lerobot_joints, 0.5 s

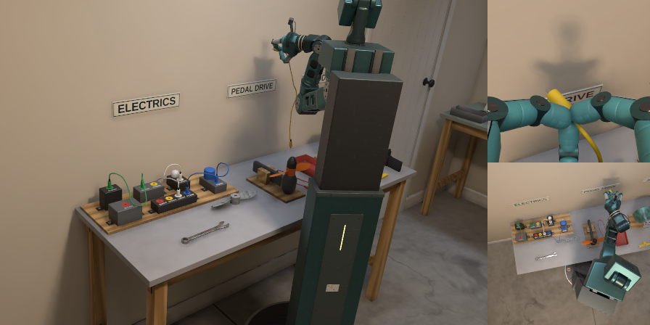R joints -4 59 144 49 -108 144, 522 134 1361, 87 23 -43, 3 -90 -42, 1, tips 0 -6 134, 9 5 137, -9 5 137. Torso joints 689. Base. Camera -1544 610 1773, 90 -16 -41, -14 -99 9
{"j1.pos": -3.9, "j2.pos": 58.6, "j3.pos": 143.6, "j4.pos": 48.8, "j5.pos": -108.4, "j6.pos": 143.6, "grip.pos": 1, "thumb_x.pos": 0.0, "thumb_y.pos": -6.4, "thumb_z.pos": 133.8, "index_x.pos": 8.9, "index_y.pos": 5.1, "index_z.pos": 137.3, "middle_x.pos": -8.9, "middle_y.pos": 5.2, "middle_z.pos": 137.2, "t1.pos": 688.5, "forward.pos": 0.0, "left.pos": 0.0, "turn_left.pos": 0.0}

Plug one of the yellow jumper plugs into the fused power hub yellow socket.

{"j1.pos": -22.7, "j2.pos": 60.4, "j3.pos": 134.8, "j4.pos": 36.7, "j5.pos": -105.3, "j6.pos": 150.9, "grip.pos": 0, "thumb_x.pos": 0.0, "thumb_y.pos": -5.4, "thumb_z.pos": 133.6, "index_x.pos": 0.4, "index_y.pos": 0.2, "index_z.pos": 130.9, "middle_x.pos": -0.4, "middle_y.pos": 0.2, "middle_z.pos": 130.9, "t1.pos": 688.6, "forward.pos": 0.0, "left.pos": 0.0, "turn_left.pos": 0.0}
